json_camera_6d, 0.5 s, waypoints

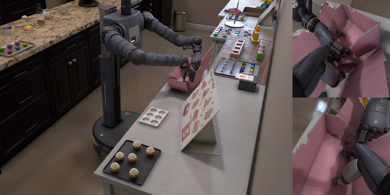R 284 -110 2032, -1 86 52, 63 -40 67, 80, tips 13 -1 124, 21 97 125, 4 91 125, -13 97 122, -28 97 106. L 362 -181 2074, 32 90 31, 48 -43 76, 0, tips 17 -37 106, 19 -51 108, 6 -45 63, -11 -43 56, -22 -42 50. Base. Camera 964, 3 -86 -52
{"right": {"position": [0.284, -0.110, 2.032], "rotation": [-0.779, -0.331, 0.532, 0.627, -0.398, 0.670], "gripper": 0.080, "thumb": [0.013, -0.001, 0.124], "index": [0.021, 0.097, 0.125], "middle": [0.004, 0.091, 0.125], "ring": [-0.013, 0.097, 0.122], "little": [-0.028, 0.097, 0.106]}, "left": {"position": [0.362, -0.181, 2.074], "rotation": [-0.815, 0.097, 0.571, 0.482, -0.434, 0.761], "gripper": 0.000, "thumb": [0.017, -0.037, 0.106], "index": [0.019, -0.051, 0.108], "middle": [0.006, -0.045, 0.063], "ring": [-0.011, -0.043, 0.056], "little": [-0.022, -0.042, 0.050]}, "base": [0.000, 0.000, 0.000]}

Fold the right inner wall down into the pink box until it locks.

{"right": {"position": [0.281, -0.094, 2.039], "rotation": [-0.780, -0.345, 0.523, 0.625, -0.383, 0.680], "gripper": 0.066, "thumb": [0.016, 0.007, 0.125], "index": [0.021, 0.097, 0.125], "middle": [0.004, 0.093, 0.127], "ring": [-0.013, 0.097, 0.121], "little": [-0.028, 0.097, 0.106]}, "left": {"position": [0.355, -0.172, 2.083], "rotation": [-0.818, 0.085, 0.570, 0.484, -0.436, 0.759], "gripper": 0.000, "thumb": [0.020, -0.053, 0.096], "index": [0.023, -0.035, 0.095], "middle": [0.006, -0.045, 0.063], "ring": [-0.010, -0.042, 0.056], "little": [-0.022, -0.042, 0.050]}, "base": [0.000, 0.000, 0.000]}
